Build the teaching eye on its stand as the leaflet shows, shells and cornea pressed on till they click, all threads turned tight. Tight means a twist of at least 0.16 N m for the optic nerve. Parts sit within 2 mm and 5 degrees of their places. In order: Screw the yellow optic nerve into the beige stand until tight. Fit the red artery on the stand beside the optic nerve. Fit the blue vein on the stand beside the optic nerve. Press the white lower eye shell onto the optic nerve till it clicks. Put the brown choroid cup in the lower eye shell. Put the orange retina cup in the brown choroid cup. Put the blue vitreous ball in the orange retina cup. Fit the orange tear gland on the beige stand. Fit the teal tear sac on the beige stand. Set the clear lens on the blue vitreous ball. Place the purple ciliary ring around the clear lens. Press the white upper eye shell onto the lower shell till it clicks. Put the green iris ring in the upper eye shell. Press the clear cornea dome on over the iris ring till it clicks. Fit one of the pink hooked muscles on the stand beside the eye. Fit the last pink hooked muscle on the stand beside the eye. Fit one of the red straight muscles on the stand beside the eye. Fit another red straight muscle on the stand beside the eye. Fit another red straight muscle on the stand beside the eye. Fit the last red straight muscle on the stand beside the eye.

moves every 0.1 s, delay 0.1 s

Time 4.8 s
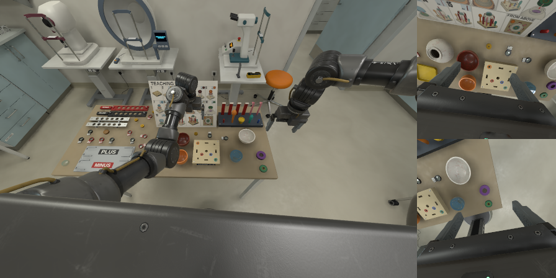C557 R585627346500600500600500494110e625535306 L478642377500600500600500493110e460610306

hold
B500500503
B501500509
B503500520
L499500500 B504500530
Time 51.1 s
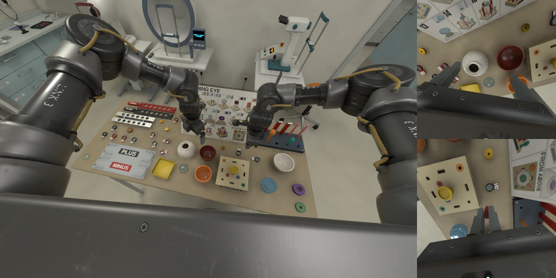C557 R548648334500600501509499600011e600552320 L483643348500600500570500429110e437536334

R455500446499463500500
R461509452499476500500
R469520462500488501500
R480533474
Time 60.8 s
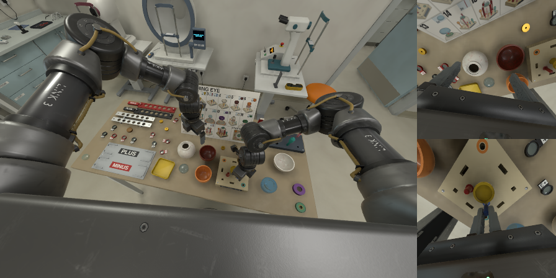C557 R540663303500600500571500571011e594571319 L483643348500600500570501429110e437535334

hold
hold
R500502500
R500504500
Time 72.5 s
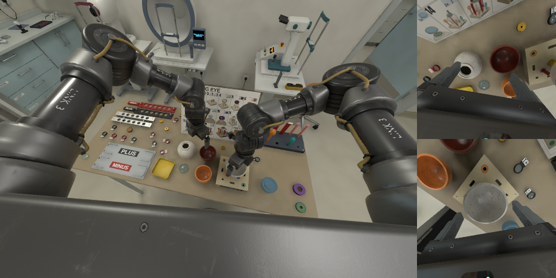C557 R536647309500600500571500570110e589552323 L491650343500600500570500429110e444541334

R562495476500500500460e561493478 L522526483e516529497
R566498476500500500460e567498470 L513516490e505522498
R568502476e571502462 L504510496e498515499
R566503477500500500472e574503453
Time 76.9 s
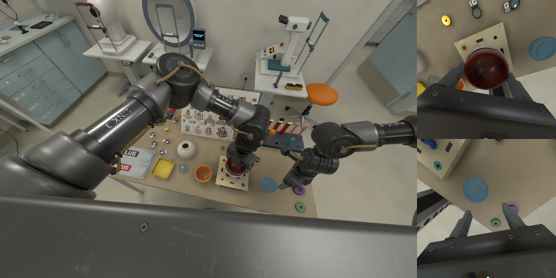C557 R585649292500600500571500570068e639551293 L534647311500600500570500429092e482549323

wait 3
L500500500
L499502500
L499505500
L499506500e497512501
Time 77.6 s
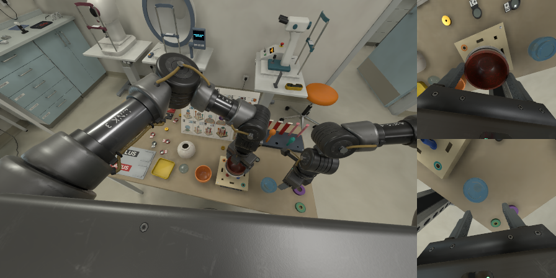C557 R585649292500600500571500570068e639551293 L534647311500600500570500429092e482549323

L500506500e496515501
L500506500e498514500
L500506500e500509499
L499506500
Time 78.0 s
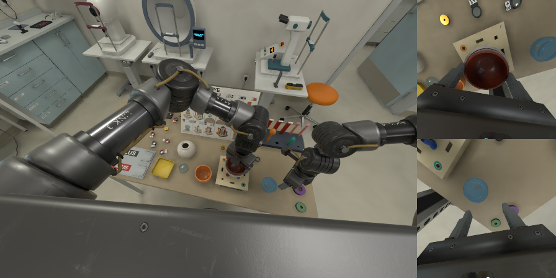C557 R585649292500600500571500570068e639551293 L534648311500600500570500429092e481553323

L499505499
hold
hold
hold
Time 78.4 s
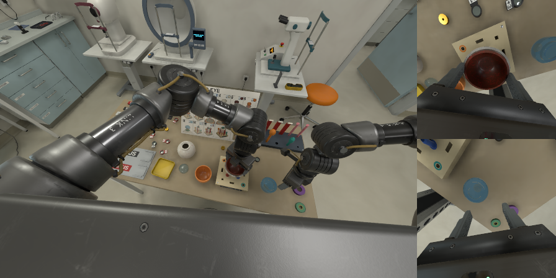C557 R585649292500600500571500570068e639552293 L534651311500600500570500429092e481556323

L500500500500500500512
hold
hold
hold
hold
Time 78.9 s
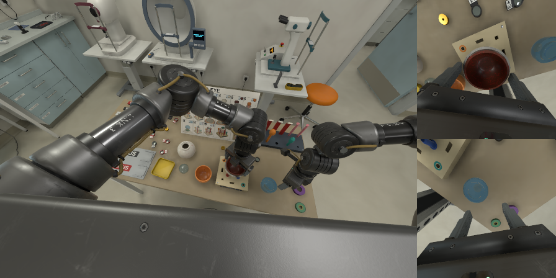C557 R585649292500600500571500570068e639552293 L534651311500600500570500429104e481556323

hold
L499495500
L499487500
L494482499
L486483496
L469491494500502500500
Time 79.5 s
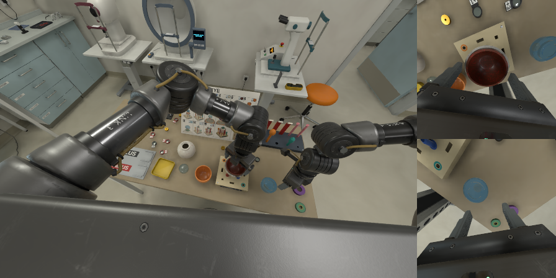C557 R585649292500600500571500570068e639552293 L533647310500600500570500429104e480553324

L451500491500507500500
L439511491500512500494e454505517
L434520492500518500500e451509515
L438527495499517500500
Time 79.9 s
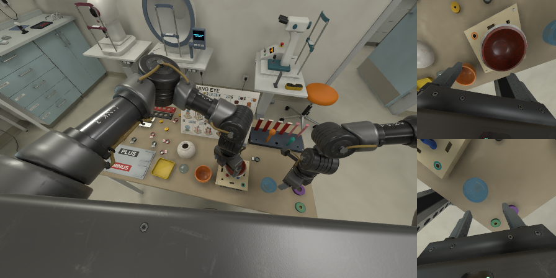C557 R585649292500600500571500570068e639551293 L517646308500600501565500424098e467552329

L448529498499513500500
L463527499
L479520500500503501500
L491512500
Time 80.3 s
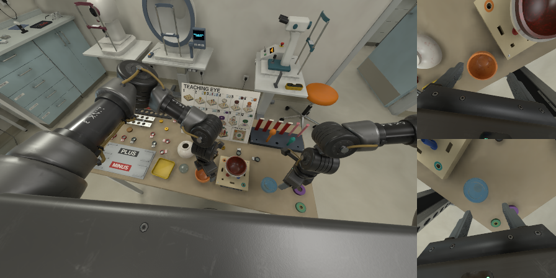C557 R585649292500600500571500570068e640551293 L498656306501600500550500414098e450559332

L498506500
hold
L500500500
hold
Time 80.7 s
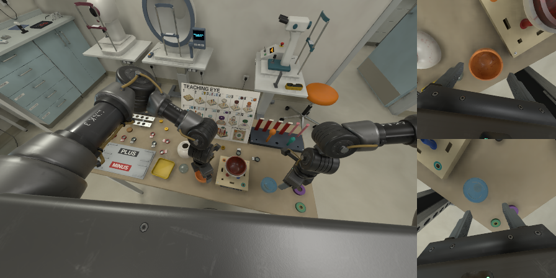C557 R585649292500600500571500570068e639551293 L495660306500600500549500413098e448561332

L500501500
L500508501
L500515501
L500518500
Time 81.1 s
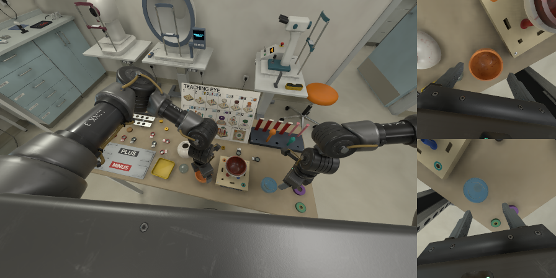C557 R585649292500600500571500570068e639551293 L495660306500600500549500413098e449562332

L499516500500500500481
L499510500
hold
hold
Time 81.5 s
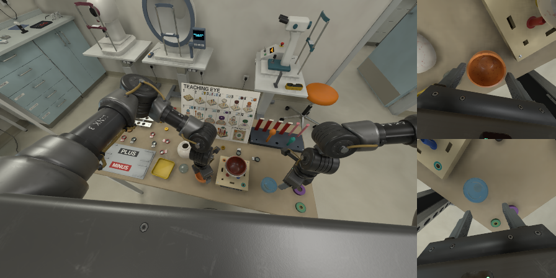C557 R585649292500600500571500570068e639551293 L495666306500600500549500413082e448567331

L501499499
L501491499500500500496
L503480500e504483503
L509463501e508469505
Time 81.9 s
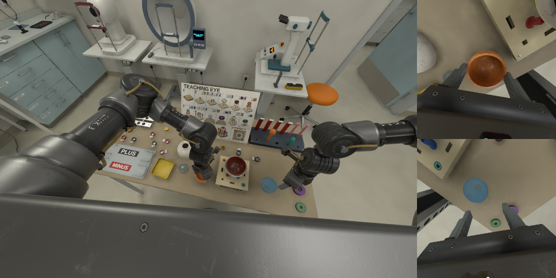C557 R585649292500600500571500570068e639551293 L495665306500600500549500413082e448567331

L516449502e515457504
L527440503e521451502
L535440505e526451498
L544445507e531458494
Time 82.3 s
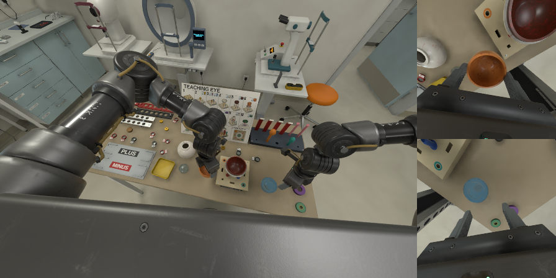C557 R585649292500600500571500570068e639551293 L502646307500600500550500413082e453552333

L550451509e539455488
L555462507e545457483
L555472505e545469481
L547493501e538493484
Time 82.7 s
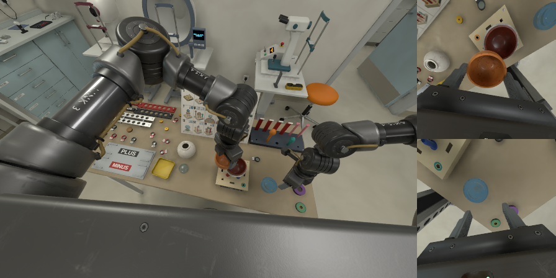C557 R585649292500600500571500570068e639551293 L521628310499600500549500413082e467535329

L535511500
L519530500
L508539501
L502534501
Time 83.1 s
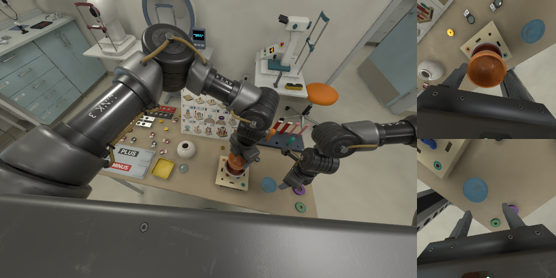C557 R585649292500600500571500570068e639551293 L533634311499600500549500413082e480536324

L500523500
L500510499
hold
hold
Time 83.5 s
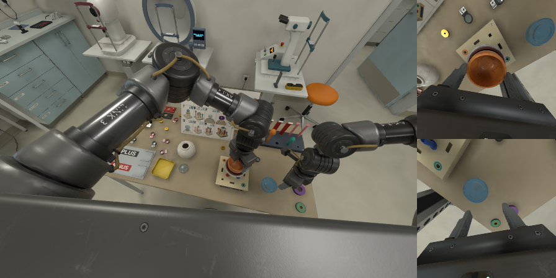C557 R585649292500600500571500570068e639551293 L534642311500600500549500413082e482544323

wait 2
L499501500
L500503500
L500505500
L500505500
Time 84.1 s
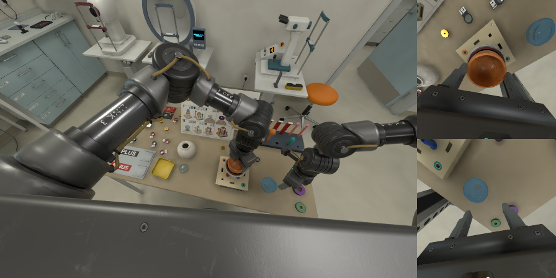C557 R585649292500600500571500570068e639551293 L534642311500600500549500413082e482545323

L499506500
L499506500
L500506500
L500505500
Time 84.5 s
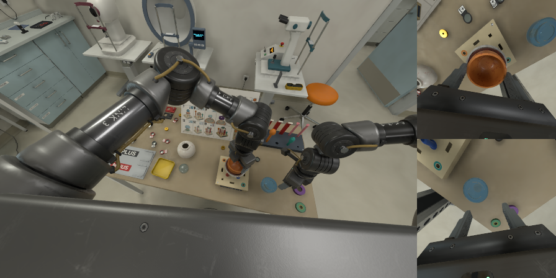C557 R585649292500600500571500570068e639551293 L534645311500600500549500413082e482546323

L500505500
L500505500
L500506500
L499505499
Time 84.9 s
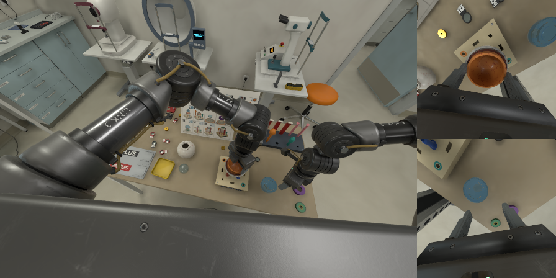C557 R585649292500600500571500570068e639551293 L534647311500600500549500413082e482548323

L499504499
hold
hold
L500500500500500500512
hold
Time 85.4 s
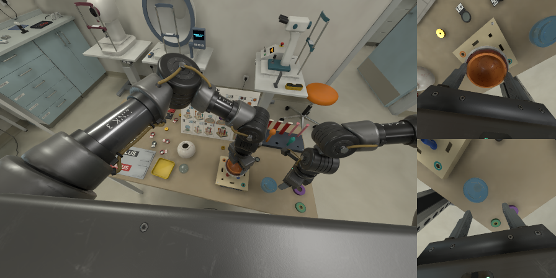C557 R585649292500600500571500570068e639551293 L534648311500600500549500413082e482549323

hold
hold
hold
hold
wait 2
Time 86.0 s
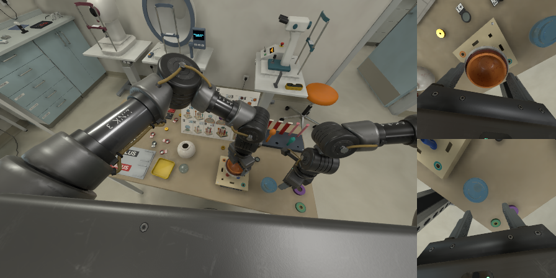C557 R585649292500600500571500570068e639551293 L534648311500600500549500413094e482549323

R499501500 L500499500
R493505500 L499492500
R487510501 L497484501
R478516502 L487480502
R474519503 L474482503
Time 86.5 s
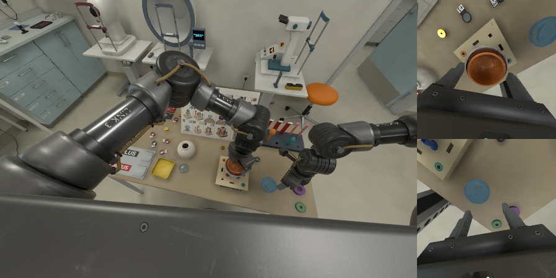C557 R583651292500600500571500570068e637553295 L533645311500600500549500413094e481547324

R478518501 L456490506
R487513501 L442499507500500500460
R495507500 L434507508500500500460
L433511507500500500460e439503517
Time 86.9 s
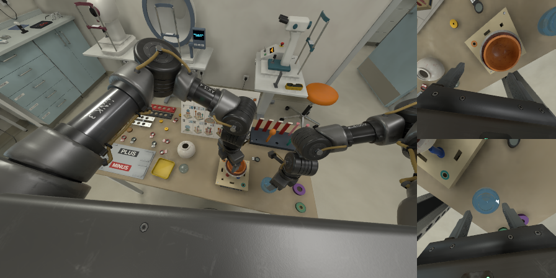C557 R576657293500600500571500570068e629559301 L519641312500600500549500413094e468544329

L433512508499500500466e438502512
L433512508
L432511509
L432511508
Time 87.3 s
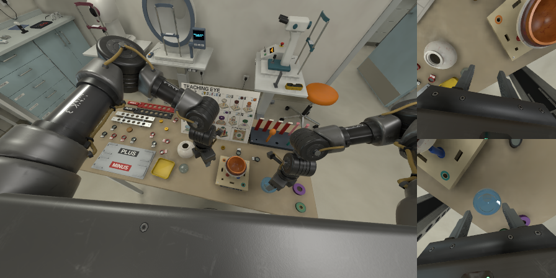C557 R575658293500600500571500570068e629560302 L494645316500600500549500413050e444545334

L431510508
L432510508e432501490
L433509509
L433509509
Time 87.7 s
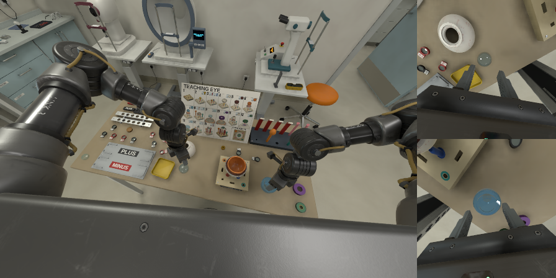C557 R575658293500600500571500570068e629560302 L468649318501600500549499413050e418547332

R500500500 L433509508
L432509508e430510466
L432509508
L432508508
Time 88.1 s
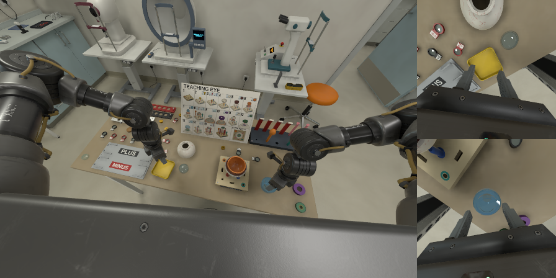C557 R575658293500600500571500570068e629560302 L442653321500600500549499413050e392549322

L433508508e446505457
L434508509e452506456
L433508508
L432508508
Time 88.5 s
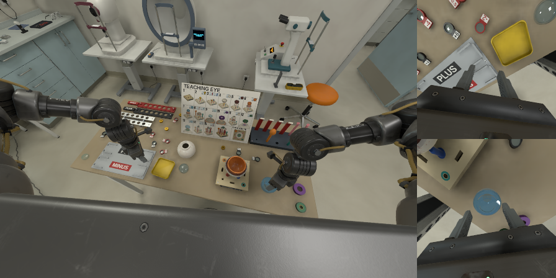C557 R575658293500600500571500570068e629560302 L417656324501600499549499413050e370551306

L431508508
L432507508
L433507508
L433507508
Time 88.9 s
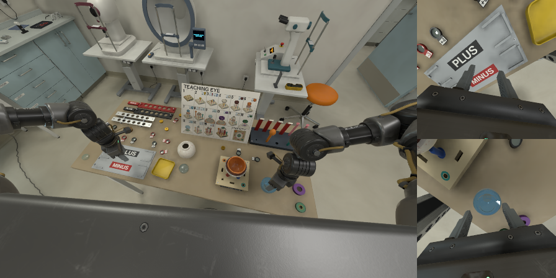C557 R575658293500600500571500570068e629560302 L391659327501600499549499413050e359552291

L432507508
L432506507
L432506507
L433506506
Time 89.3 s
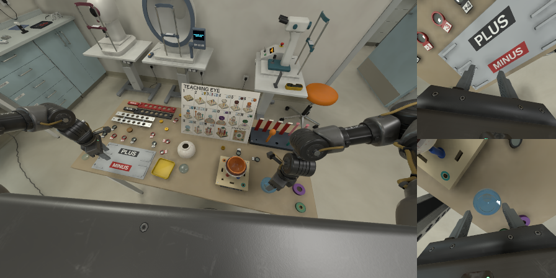C557 R575658293500600500571500570068e629560302 L365662330501600499549499413050e354553284

L432507506
L433508506
L441510505
L452511504
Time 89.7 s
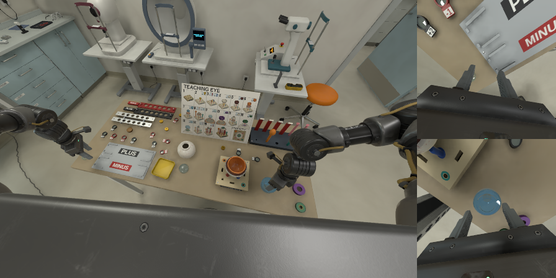C557 R575658293500600500571500570068e629560302 L339665332501600500549499413050e356557286

L470512502
L485511502
L495507500
hold
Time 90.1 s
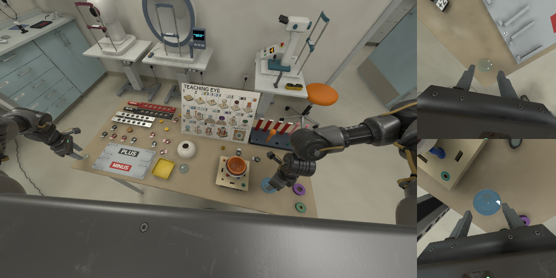C557 R575658293500600500571500570068e629560301 L325669333501600500549499413050e362565292

hold
hold
hold
R501509501
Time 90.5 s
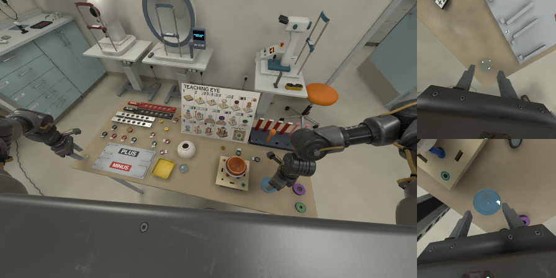C557 R575658293500600500571500570068e629560302 L325670333500600500549500413050e362566293

R501517501
R501521500499500500500
R500517500500500500479
R500510500
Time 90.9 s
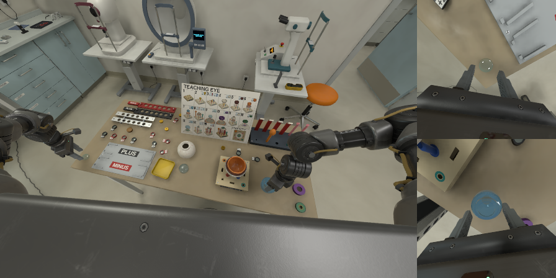C557 R575664293500600500571500570068e629564301 L325670333500600500549500413050e362566293

hold
hold
hold
hold
R500499500500500500491e499496503
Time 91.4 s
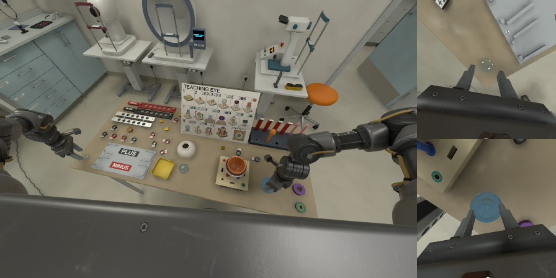C557 R575666293500600500571500570054e629566300 L325670333500600500549500413050e362566293

R500493500
R498483500 L500500500
R491468501
R482456503
